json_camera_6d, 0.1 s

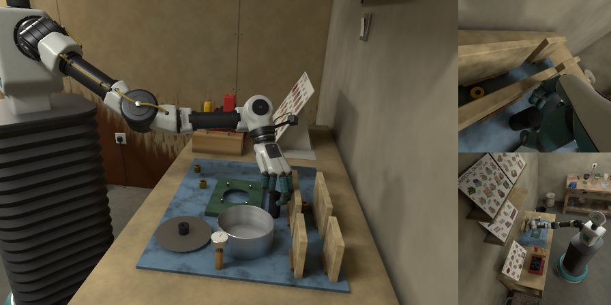R 121 110 837, -4 92 40, 39 38 -84, 44, tips 15 18 124, 24 76 125, 7 77 125, -10 40 66, -22 39 59. Base. Camera 505, 3 -92 -40
{"arm": {"position": [0.121, 0.110, 0.837], "rotation": [0.921, -0.125, 0.369, 0.388, 0.383, -0.838], "gripper": 0.044, "thumb": [0.015, 0.018, 0.124], "index": [0.024, 0.076, 0.125], "middle": [0.007, 0.077, 0.125], "ring": [-0.010, 0.040, 0.066], "little": [-0.022, 0.039, 0.059]}, "base": [0.000, 0.000, 0.000]}

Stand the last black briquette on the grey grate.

{"arm": {"position": [0.121, 0.110, 0.837], "rotation": [0.921, -0.124, 0.369, 0.388, 0.382, -0.839], "gripper": 0.042, "thumb": [0.015, 0.021, 0.124], "index": [0.024, 0.074, 0.125], "middle": [0.007, 0.074, 0.125], "ring": [-0.010, 0.040, 0.065], "little": [-0.021, 0.039, 0.058]}, "base": [0.000, 0.000, 0.001]}
